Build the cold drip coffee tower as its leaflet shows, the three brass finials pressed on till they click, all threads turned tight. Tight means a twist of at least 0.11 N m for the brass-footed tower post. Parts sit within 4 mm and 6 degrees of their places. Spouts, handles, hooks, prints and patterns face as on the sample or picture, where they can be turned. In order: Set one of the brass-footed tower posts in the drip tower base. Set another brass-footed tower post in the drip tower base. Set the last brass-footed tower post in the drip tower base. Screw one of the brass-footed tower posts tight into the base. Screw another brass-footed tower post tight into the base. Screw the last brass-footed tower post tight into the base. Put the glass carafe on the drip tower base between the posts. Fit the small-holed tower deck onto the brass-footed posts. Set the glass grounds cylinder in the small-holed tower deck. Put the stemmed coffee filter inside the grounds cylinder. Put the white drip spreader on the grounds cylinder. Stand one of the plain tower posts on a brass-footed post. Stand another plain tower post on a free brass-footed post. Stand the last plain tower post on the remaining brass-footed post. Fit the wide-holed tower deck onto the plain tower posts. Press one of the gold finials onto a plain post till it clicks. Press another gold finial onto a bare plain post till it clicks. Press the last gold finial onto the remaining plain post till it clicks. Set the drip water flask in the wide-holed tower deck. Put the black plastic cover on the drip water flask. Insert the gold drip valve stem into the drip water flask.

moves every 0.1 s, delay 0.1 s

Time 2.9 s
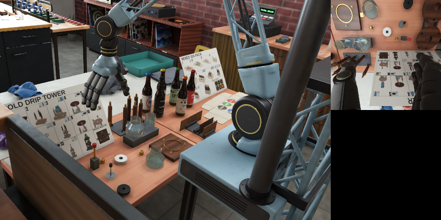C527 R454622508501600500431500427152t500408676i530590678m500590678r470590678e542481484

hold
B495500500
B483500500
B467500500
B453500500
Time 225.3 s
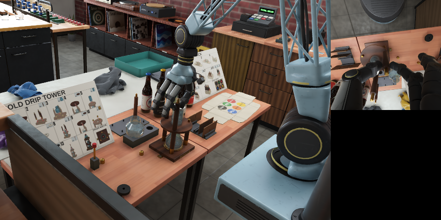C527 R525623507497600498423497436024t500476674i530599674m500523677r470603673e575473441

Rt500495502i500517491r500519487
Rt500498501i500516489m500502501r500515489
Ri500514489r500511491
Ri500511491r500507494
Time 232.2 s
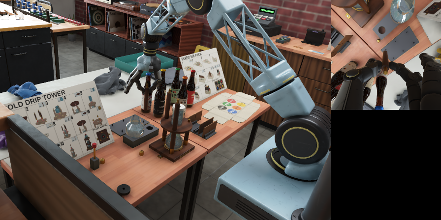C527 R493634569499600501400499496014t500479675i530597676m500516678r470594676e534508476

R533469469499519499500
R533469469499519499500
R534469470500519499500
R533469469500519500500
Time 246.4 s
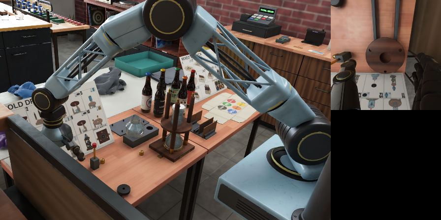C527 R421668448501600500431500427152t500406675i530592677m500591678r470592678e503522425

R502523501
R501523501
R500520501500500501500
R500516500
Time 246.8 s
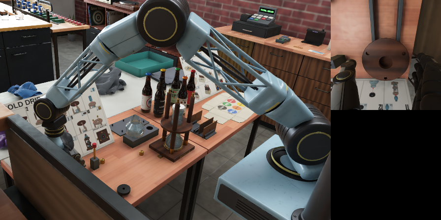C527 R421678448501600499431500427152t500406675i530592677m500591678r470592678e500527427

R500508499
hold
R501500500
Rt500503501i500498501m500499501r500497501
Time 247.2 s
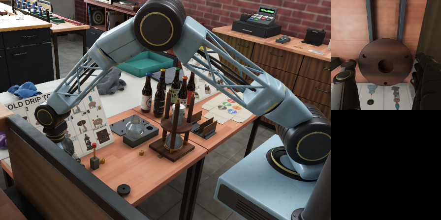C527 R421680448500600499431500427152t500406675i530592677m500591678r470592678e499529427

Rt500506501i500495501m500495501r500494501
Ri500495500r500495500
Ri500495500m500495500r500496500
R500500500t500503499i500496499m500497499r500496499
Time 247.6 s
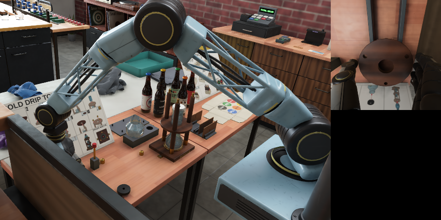C527 R421680448500600499431500427150t500412676i530585678m500585679r470585678e499528427

Rt500503500i500495500m500497500r500496500
Rt500503500i500495500m500496500r500496500
Rt500503500i500495500m500496500r500495500
Rt500503500i500495500m500496500
Rt500500499i500495500m500501500r500496500
Rt500498500i500495500r500496500
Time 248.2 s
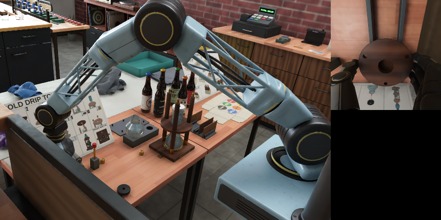C527 R421680448500600499431500427142t500416676i530576678m500581678r470577678e499529427

Ri500500499r500496500
Ri500501500r500496500
Rr500496500
Rt500509502i500496501m500498501r500498501
Rt500522504i500488502m500491502r500492501
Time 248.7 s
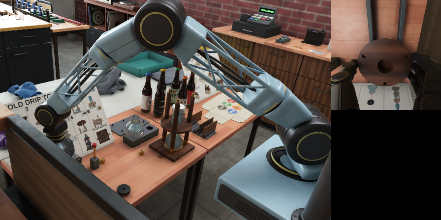C527 R421680448500600499431500427145t500414676i530576678m500582679r470573678e499529427

Rt500534504i500482502m500484503r500485502
Rt500535504i500480502m500483503r500480502
R500499500t500534503i500479502m500483503r500479502
R500496500i500478502
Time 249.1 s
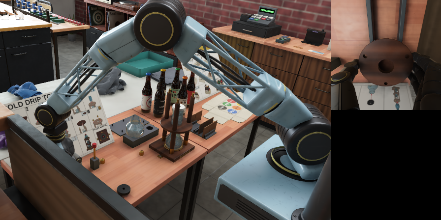C527 R421680448500600499431500427137t500419677i530575678m500580679r470574678e499529427

R500491500
R500485500e504492495
R500482500
R500487500
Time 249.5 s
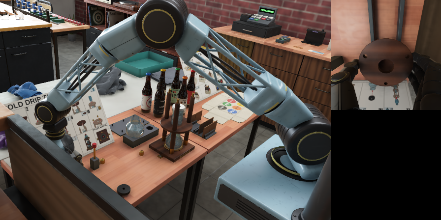C527 R421674448500600499431500427138t500419676i530575678m500580679r470574678e501526426

R501494501
hold
hold
R501490501
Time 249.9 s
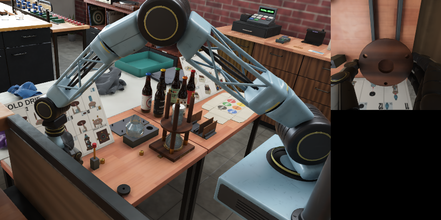C527 R421674448500600499431500427138t500419676i530575678m500580679r470574678e502525426

R502479501
R505464503
R509455506
R516450512
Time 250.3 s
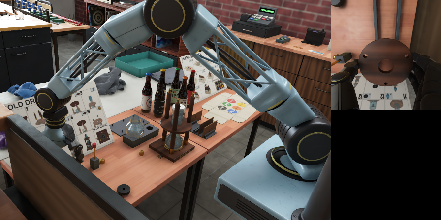C527 R423661449500600500431500427138t500419676i530575678m500580679r470574678e507516426

R523450515
R529453518e531466502
R532457521
R536461523
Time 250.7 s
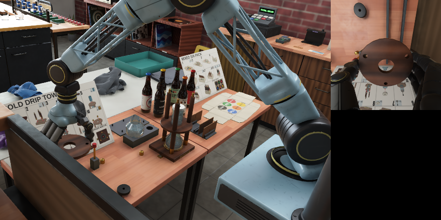C527 R434642457500600499432499427138t500419676i530575678m500580679r470574678e520502428

R539464526
R540467526
R541469527
R541470527
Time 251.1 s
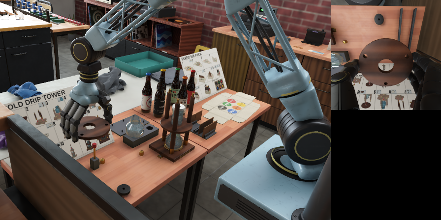C527 R449628468500600499432499427138t500419676i530575678m500580679r470574678e535490432

R542470528e533479503
R543471527
R543472527
R544474529
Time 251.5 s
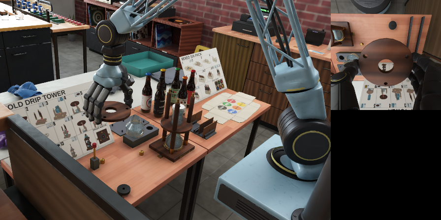C527 R467616480500600499431499427138t500419676i530575678m500580679r470574678e550481434

R544476529
R544478529
R545480530
R547483531
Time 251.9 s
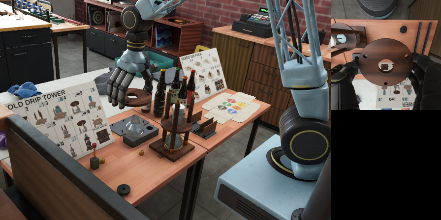C527 R485607492500600499432499427138t500419676i530575678m500580679r470574678e564476436

R547486531
R548491531
R548494531
R549498532e514497502
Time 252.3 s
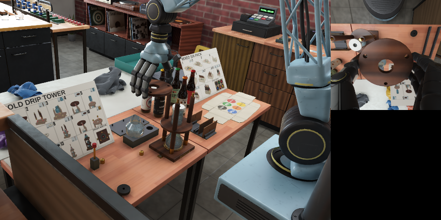C527 R506603507500600499432499427138t500419676i530575678m500580679r470574678e574473437

R548500531
R545504529t500532503m500482503r500479502
R541506527
R530510520
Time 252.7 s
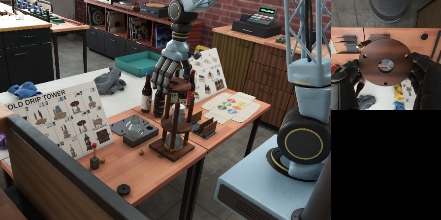C527 R524605520500600499431499427138t500418676i530574678m500579679r470573678e578472440

R519512513
R509509505
hold
hold
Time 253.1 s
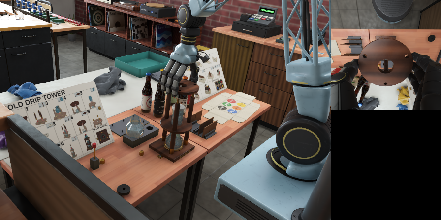C527 R527608522500600499431499427138t500418676i530574678m500579679r470573678e578473442

hold
R499504500
R499509499
R499512499501500500500
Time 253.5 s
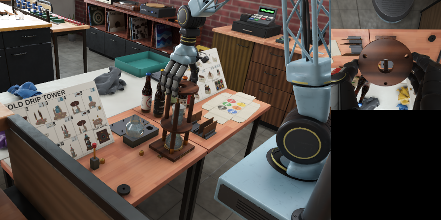C527 R527609522500600499431499427138t500418676i530574678m500579679r470573678e577473442

R499512499
R500510500
R500508500
R500506500
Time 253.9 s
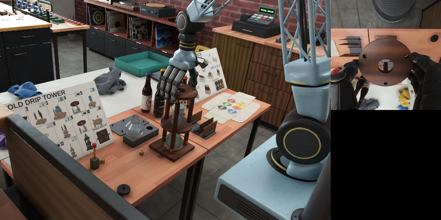C527 R527614522500600500431500427138t500418676i530574678m500579679r470573678e575474444

R501505500
R501503500
R500501500
hold
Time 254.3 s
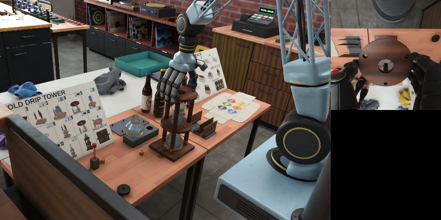C527 R527615521500600500431500427138t500418676i530574678m500579679r470573678e574474444

hold
R500502500
R500504500
R501506500
R501506500
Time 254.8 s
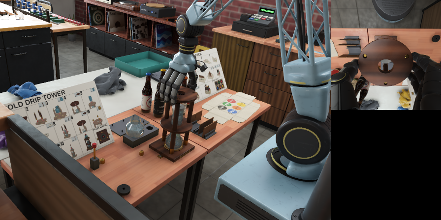C527 R527617521500600500431500427138t500418676i530574678m500579679r470573678e573474445

R501505500
R500503500t500525504i500484502m500488503r500485502
R500502500t500508502i500495501m500496501r500495501
R500502500t500499500i500501500m500501500r500501500
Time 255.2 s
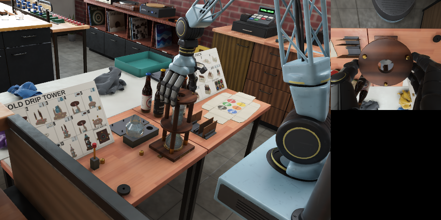C527 R527618521500600500431500427139t500418676i530574678m500580679r470574678e573475446

hold
Ri500501500r500501500
Rt500500501m500501500
Rt500498500i500503500m500503500r500503500
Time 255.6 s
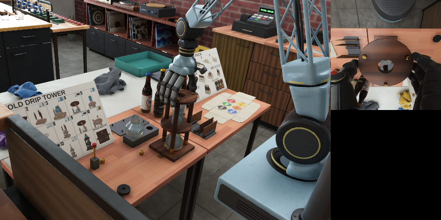C527 R527619522500600500431500427144t500415676i530577678m500582679r470576678e572475446

Rt500495500i500507500m500507500r500508500
Rt500493500i500509501m500510498r500509501
Ri500508500r500508500
Ri500506500m500503499r500506500
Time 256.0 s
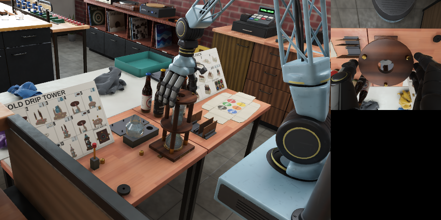C527 R527619522500600500431500427152t500408676i530587678m500592677r470586678e572475446

R500498500i500503500
R500492500t500501500m500499501
R500486500m500498501
R500482500m500497501
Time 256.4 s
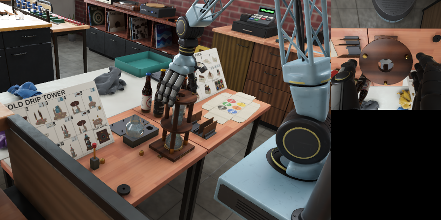C527 R527616521500600500431500427152t500409676i530589678m500591678r470589678e574474445

R500483500
R500489500
hold
hold
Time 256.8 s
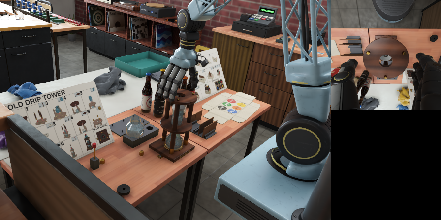C527 R527611522500600500431500427152t500409676i530589678m500589678r470589678e576473443

hold
hold
Rt500499500i500506498r500506498
Ri500516493m500501500r500517492
Rt500499500i500523488r500526485
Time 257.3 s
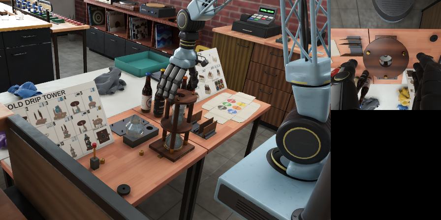C527 R527611522500600500431500427152t500408676i530596676m500589678r470596676e576473443

Rt500499500i500522487m500502500r500523486
Ri500518488m500501500r500516489
Ri500514489r500511492
Ri500508493r500507494
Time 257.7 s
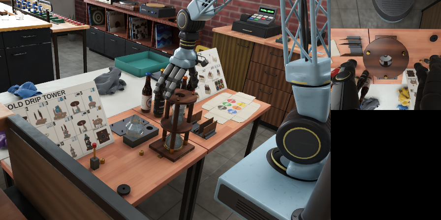C527 R527611522500600500431500427152t500407675i530621661m500591678r470620661e576473443

hold
R499499499t500502500m500498500r500501499
R493494497t500506500m500494500
R484487494t500509500m500492500
